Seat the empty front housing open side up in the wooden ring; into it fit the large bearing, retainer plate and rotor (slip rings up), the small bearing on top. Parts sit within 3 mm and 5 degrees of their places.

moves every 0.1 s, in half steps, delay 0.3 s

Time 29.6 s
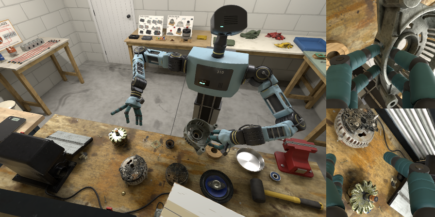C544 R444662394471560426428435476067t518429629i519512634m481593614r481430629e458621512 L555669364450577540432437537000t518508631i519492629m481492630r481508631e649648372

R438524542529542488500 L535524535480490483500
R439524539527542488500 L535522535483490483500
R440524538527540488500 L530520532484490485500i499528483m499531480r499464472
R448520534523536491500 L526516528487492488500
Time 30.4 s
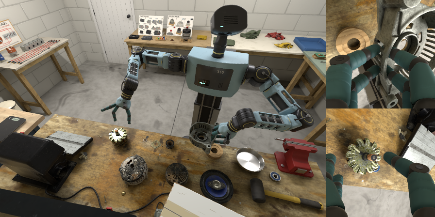C544 R425671407456582463413451494067t518429629i519512634m481593614r481430629e454619504 L564677373465592517417461539000t518508631i519492629m481492630r481508631e657645375

R501498504500502500500 L504496502i499527483m499530480r499464471
Li499527484m499530480r499464471
hold
hold
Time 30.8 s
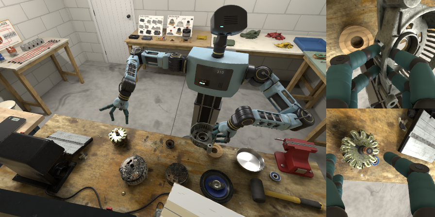C544 R423671409455584469412452497067t518429629i519512634m481593614r481430629e453619502 L566678374467593515416463539000t518508631i519492630m481492630r481508631e658645375

hold
Li499527484m499530481r499463471
L503494500
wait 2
Rt500517502i500524497m500461517r500516502 L521506497503500503500i499527485m499530481r499463471
L542518493504500505500i499527484m499530481r499463470
Rt500515501r500515501 L571534487505500506500i499527484m499530481r499463470
Rt500512500m500481503r500512500 L589544484505500509500i499527484m499530481r499463470
